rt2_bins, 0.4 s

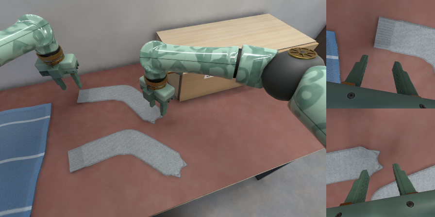R 512 20 80, 0 -1 -100, -71 -71 1, 45. L 599 348 106, 4 1 -100, 16 -99 0, 47. Base. Head 0 52. Camera 155 1 532, 62 0 -79, 0 -100 0

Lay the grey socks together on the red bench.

0 133 135 115 127 128 124 150 150 142 98 130 117 128 153 128 128 128 128 128
